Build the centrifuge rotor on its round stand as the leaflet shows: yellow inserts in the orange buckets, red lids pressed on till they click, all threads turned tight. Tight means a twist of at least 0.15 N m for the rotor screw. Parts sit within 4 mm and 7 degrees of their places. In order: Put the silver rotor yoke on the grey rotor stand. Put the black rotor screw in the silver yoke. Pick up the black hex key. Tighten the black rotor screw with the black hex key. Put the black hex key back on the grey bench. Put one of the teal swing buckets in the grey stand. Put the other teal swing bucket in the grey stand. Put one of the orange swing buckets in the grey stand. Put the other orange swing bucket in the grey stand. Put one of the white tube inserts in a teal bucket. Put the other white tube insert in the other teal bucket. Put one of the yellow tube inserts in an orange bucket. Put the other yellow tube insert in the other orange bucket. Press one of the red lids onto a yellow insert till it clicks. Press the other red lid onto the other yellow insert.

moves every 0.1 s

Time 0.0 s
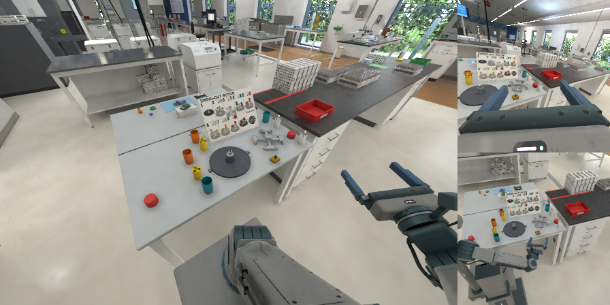C544 R594581318500506600597474501110e524532234 E469544

hold
B500500502
B500500507
B500500515
B500500523
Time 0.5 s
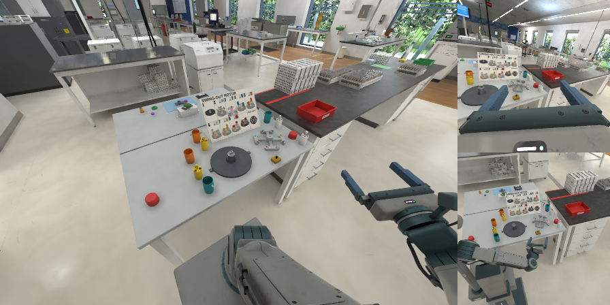C544 R594581318500506600597474501110e524532234 E469544

B500500530
B500500537
R500500501 B500500543
B500500549
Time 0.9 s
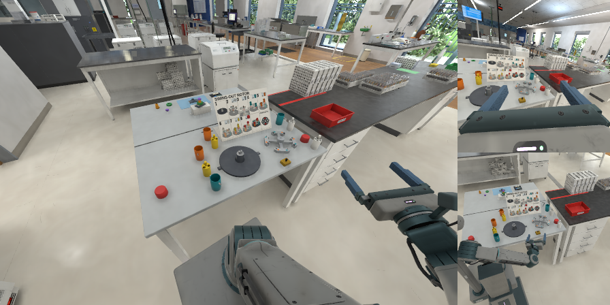C544 R594581318500506600597474501110e524532234 E469544

B500500555
R499500500 B500500561
B500500566
B500500570
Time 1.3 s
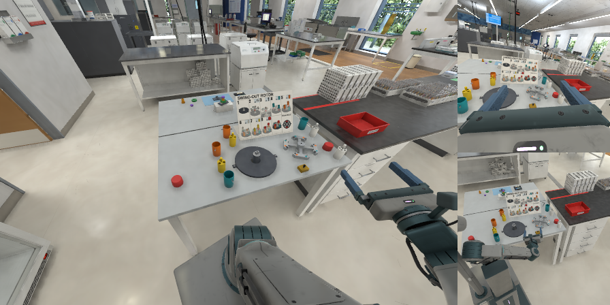C544 R594581318500506600597474501110e524532234 E469544

B500500575
B500500579
B500500582
B500500584
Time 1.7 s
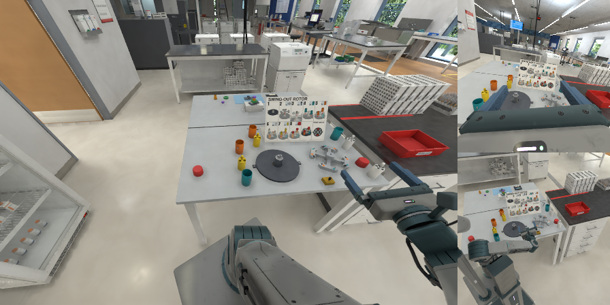C544 R594581318500506600597474501110e524532234 E469544

R500500501 B500500586
B500500588
B500500588
B500500588
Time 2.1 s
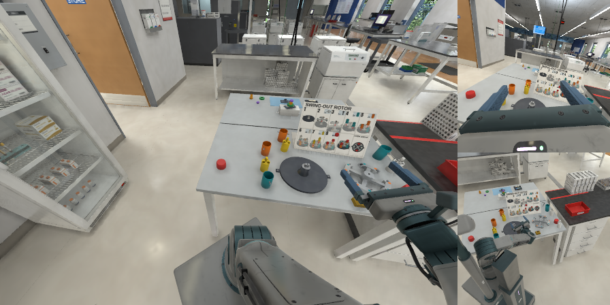C544 R594581318500506600597474501110e524532234 E469544

B500500588
B500500587
B500500585
B500500582
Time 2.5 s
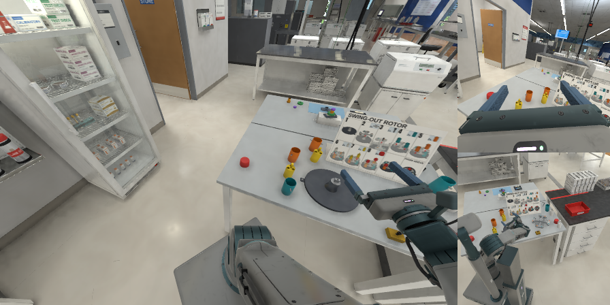C544 R594581318500506600597474501110e524532234 E469544

B500500579
B500500575
B500500570
B500500565
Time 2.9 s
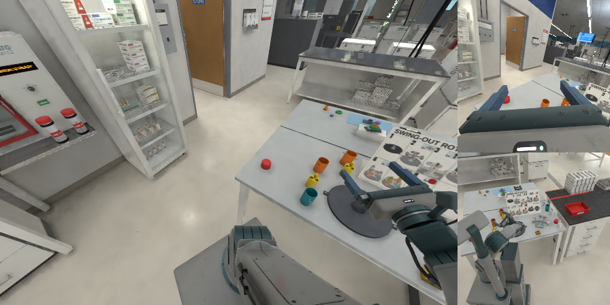C544 R594581318500506600597474501110e524532234 E469544

B500500560
R500500499 B500500555
B500500549
B500500542
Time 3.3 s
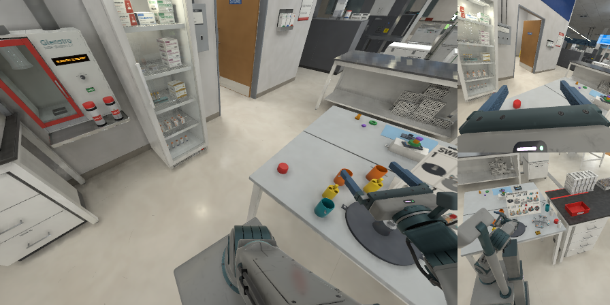C544 R594581318500506600597474501110e524532234 E469544

B500500535
B500500529
B500500522
R501500500 B500500514
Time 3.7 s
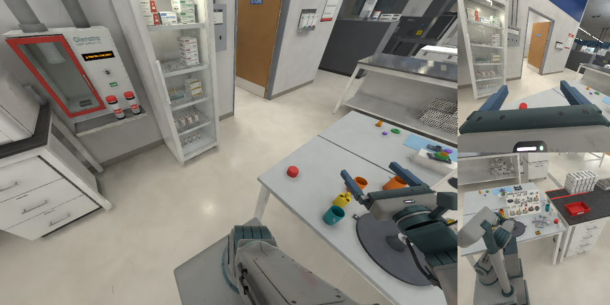C544 R594581318500506600597474501110e524532234 E469544

B500500506
B497500502
B491500500
B483500499
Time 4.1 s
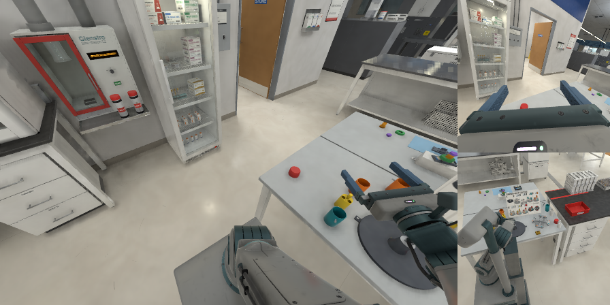C544 R595581318500506600597474501110e524532233 E469544

B474500499
B465500499
B458500500
B451500500
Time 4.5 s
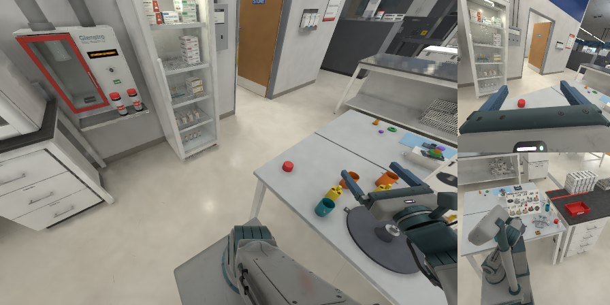C544 R594581318500506600597474501110e524532234 E469544

B445500500
B440500500
B436500500
B432500500
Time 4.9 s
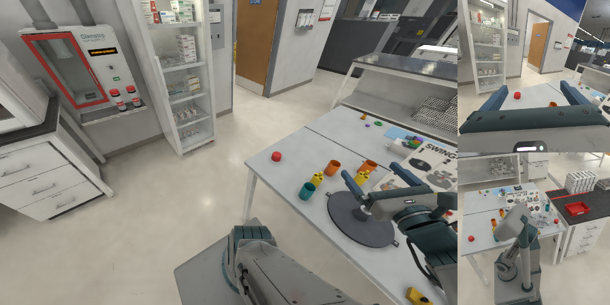C544 R594581318500506600597474501110e524532234 E469544

B429500500
B427500500
B427500500
B427500500
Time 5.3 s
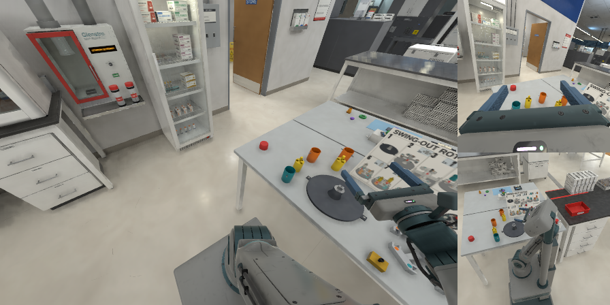C544 R594581318500506600597474501110e524532234 E469544

B429500500
B431500500
B435500500
B439500500
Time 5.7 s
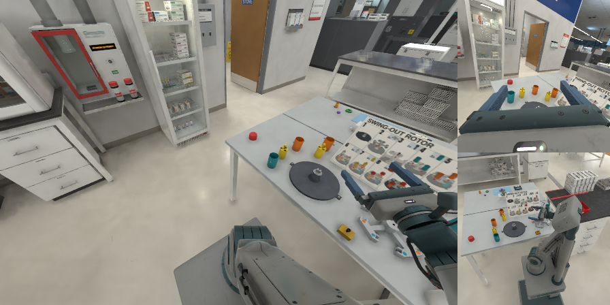C544 R594581318500506600597474501110e524532234 E469544

B444500500
B450500500
B457500500
B465500499
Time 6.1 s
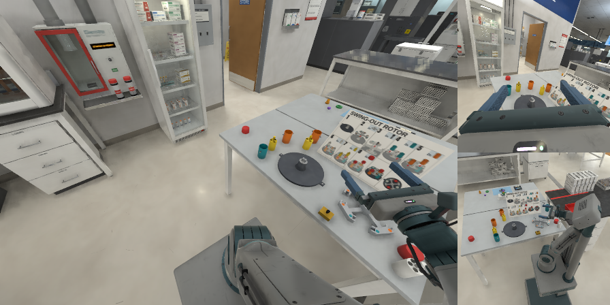C544 R594581318500506600597474501110e524532234 E469544

B473500499
B481500500
B489500500
B497500499
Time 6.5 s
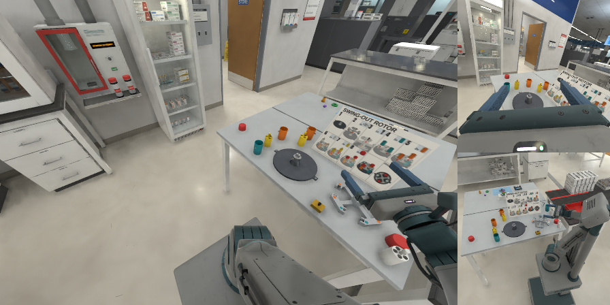C544 R594581318500506600597474501110e524532234 E469544

B500500494
B501500487
B500500479
R500500499 B500500472
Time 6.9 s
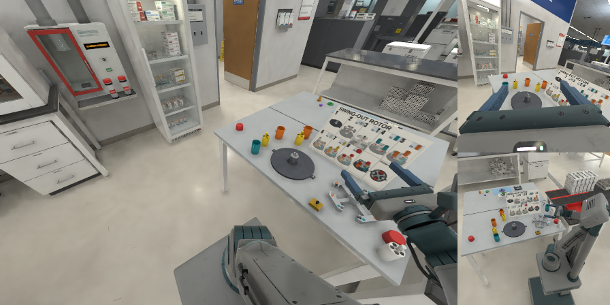C544 R594581318500506600597474501110e524532234 E469544

B500500465
R500500499 B500500458
B500500452
B500500446
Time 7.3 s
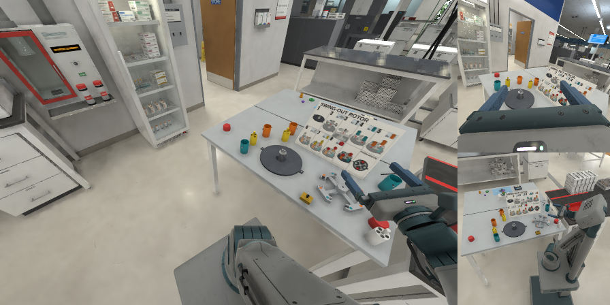C544 R594581318500506600597474501110e524532234 E469544

B500500441
B500500436
B500500431
R501500500 B500500426
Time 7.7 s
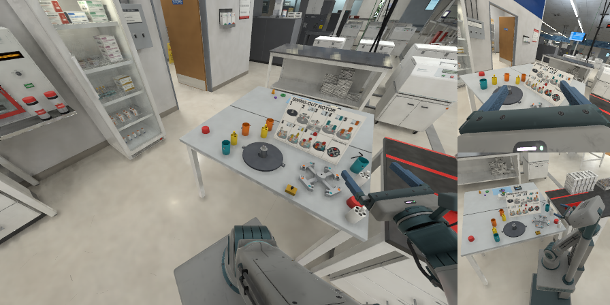C544 R594581318500506600597474501110e524532234 E469544

B500500422
B500500419
B500500416
B500500414
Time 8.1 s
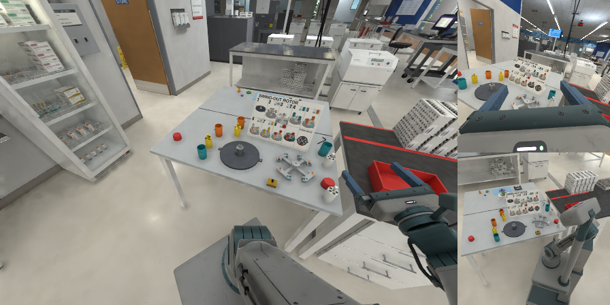C544 R595581317500506600597474501110e524532234 E469544

B500500412
B500500412
B500500412
B500500412
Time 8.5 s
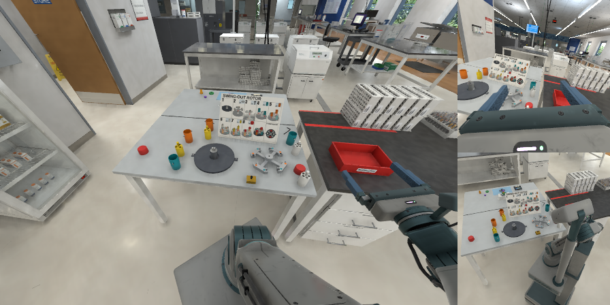C544 R595581317500506600597474501110e524532234 E469544

B500500413
B500500414
B500500417
B500500420
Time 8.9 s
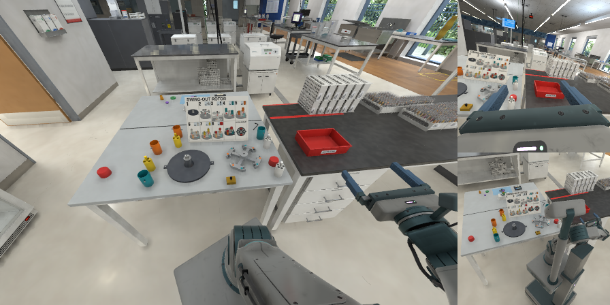C544 R595581317500506600597474501110e524532234 E469544

B500500424
B500500428
B500500432
B500500437
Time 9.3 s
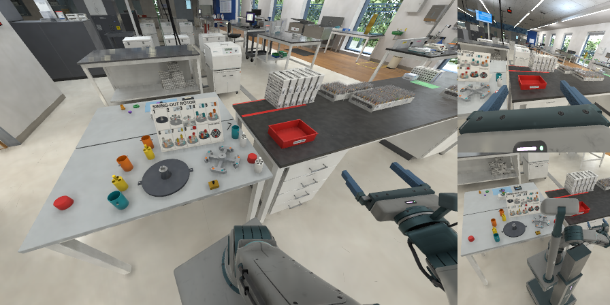C544 R595581317500506600597474501110e524532234 E469544

B500500443
B500500450
B500500456
B500500462
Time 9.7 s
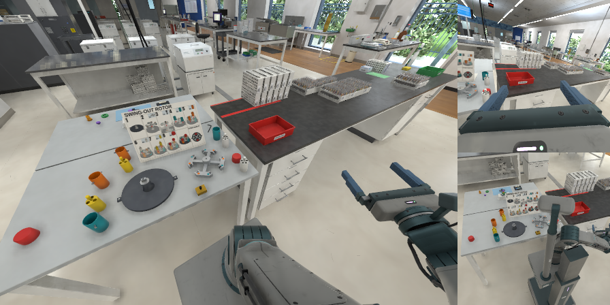C544 R595581317500506600597474501110e524532234 E469544

R499499500 B500500468
B500500476
R500500501 B500500483
R500500501 B500500491
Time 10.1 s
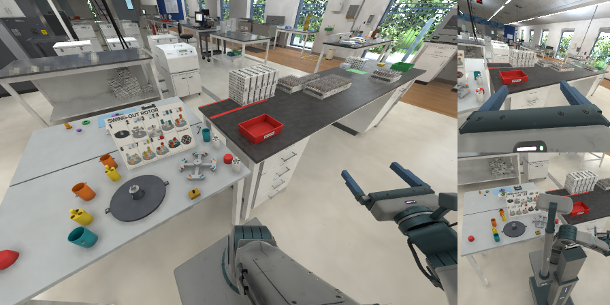C544 R595581318500506600597474501110e524532234 E469544

hold
hold
hold
B500500500 E501500
E514502
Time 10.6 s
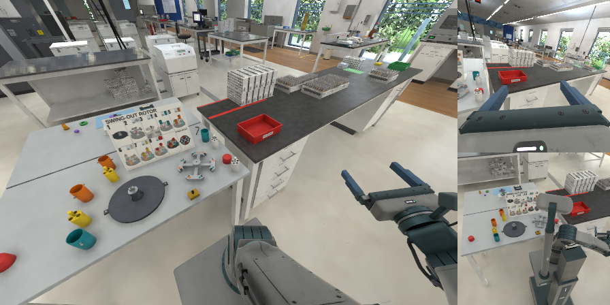C544 R595581317501506600597474501110e524532234 E469544

E541507
E575512
E603517
E614519
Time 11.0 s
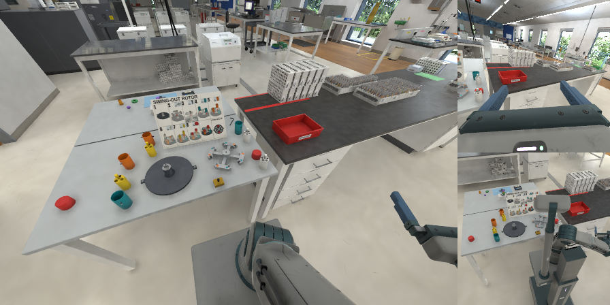C547 R617580285531506595592474472110e524531227 E487547

E605517
E577512
hold
hold
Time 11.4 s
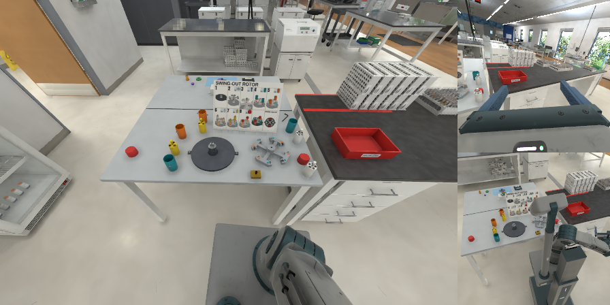C550 R628579246559506580579474444110e522530220 E505550

hold
hold
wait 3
Re503497504
Re508493511
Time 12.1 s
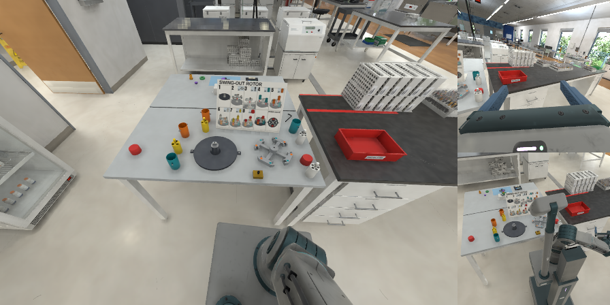C550 R629579245560506580578474443110e522530221 E506550

Re512490516
Re514490519
R500493502499499501500
R500485504498498502500
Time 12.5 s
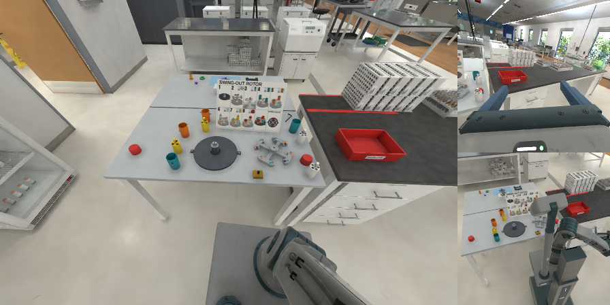C550 R628578245560507580578474443110e526526228 E506550

R499480516497497505500
R499480531496496507500
R500490544495496507500e490495525
R500502550496496505500e493496520
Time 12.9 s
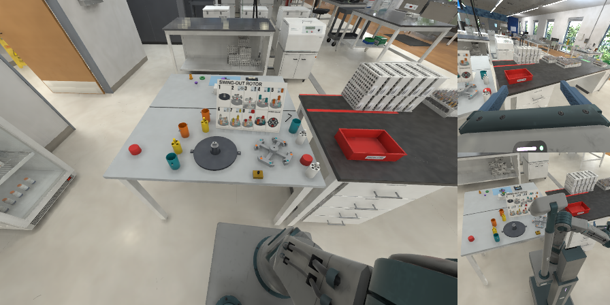C550 R628571256555517582583478449110e524523239 E506550

R501513553497497504500e496498511
R501518554497497504500e497500503
R500519552497497504500e500500501
R499520552497498504462e504499502
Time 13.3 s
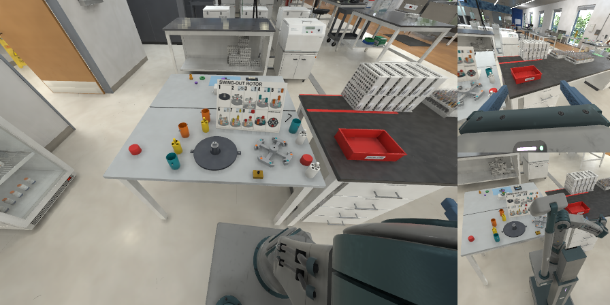C550 R629578278550525583587481454110e523522242 E506550

R499521553497498503500
R498521552497497503500
R497521551496497503500
R496521552496497504500
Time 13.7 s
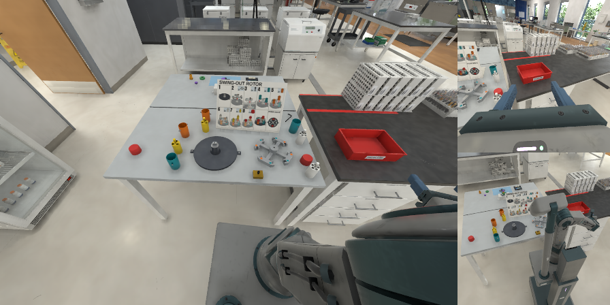C550 R628587300546531583589483458072e528521244 E506550

R494522552497497504500
R492523551497497504500
R491523550496497503500
R489523550496497503500
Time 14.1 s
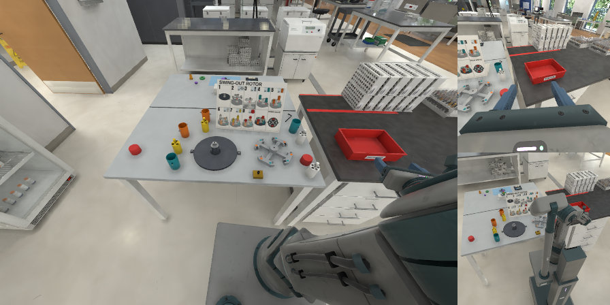C550 R625596321540538583592486463072e537519250 E506550

R486524550496497503500
R484524549496497504500
R482524547495496504500
R480525546495496504500
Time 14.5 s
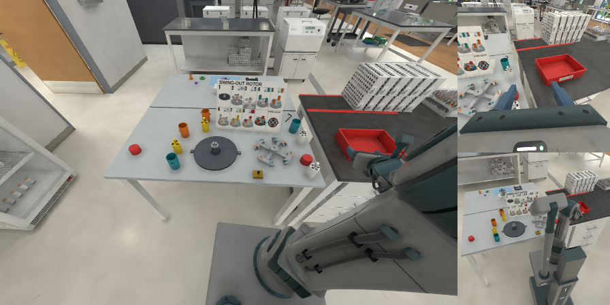C550 R619607341534546582594489468072e545519261 E506550

R476526544495496503500
R473526542495496504500
R470526539495496504500
R467526537495496504500
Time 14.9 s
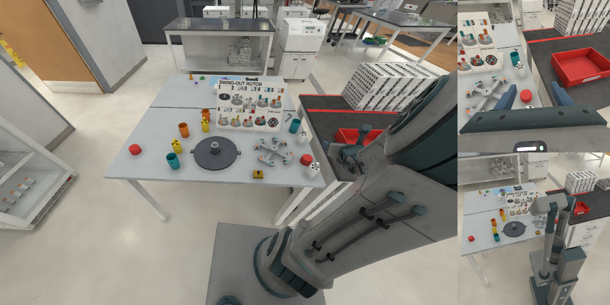C550 R608618359526554580596492474072e551520273 E506550

R462527533495496503500
R459526530495496503500
R458526528495496503500
R458526527495496503500
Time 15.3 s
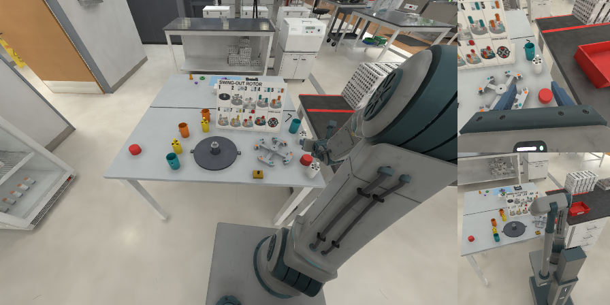C550 R592629372519561577598495480072e552522284 E506550

R457527526494496504500
R457527526494496504500
R459526525495495503500
R461525523495495502500e484512532
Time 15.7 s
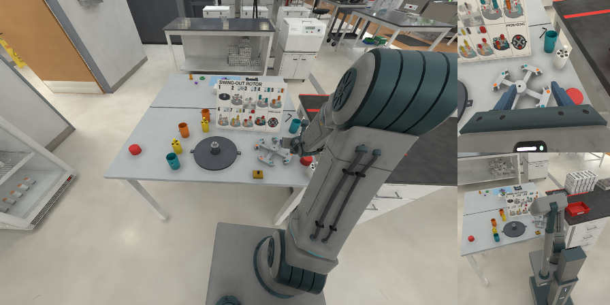C550 R574640383511568573599498486072e550526297 E506550

R469520518495497502500e481511527
R478515513496497502500e484509519
R490508506e492505510
R497503502
